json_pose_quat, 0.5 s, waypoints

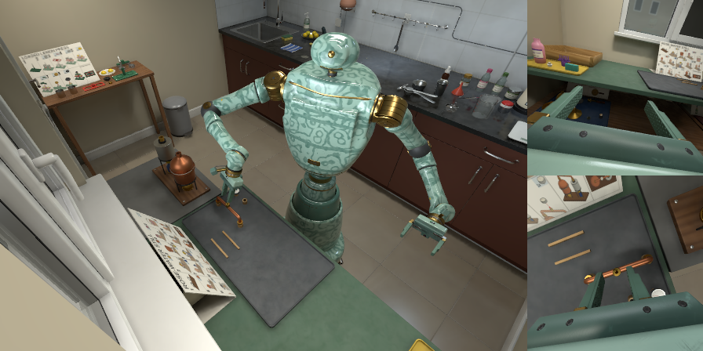R 462 -278 132, 31 -16 -94, -46 -89 0, 40. L 289 498 86, 95 -31 -7, -31 -95 -5, 110. Base. Camera 1117 286 1058, -63 -36 -69, -48 88 -2
{"right": {"position": [0.462, -0.278, 0.132], "rotation": [0.044, 0.956, -0.235, 0.171], "gripper": 0.040}, "left": {"position": [0.289, 0.498, 0.086], "rotation": [0.090, 0.720, -0.133, 0.675], "gripper": 0.110}, "base": [0.000, 0.000, 0.000]}

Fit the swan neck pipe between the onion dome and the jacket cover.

{"right": {"position": [0.462, -0.279, 0.083], "rotation": [0.043, 0.956, -0.235, 0.171]}}
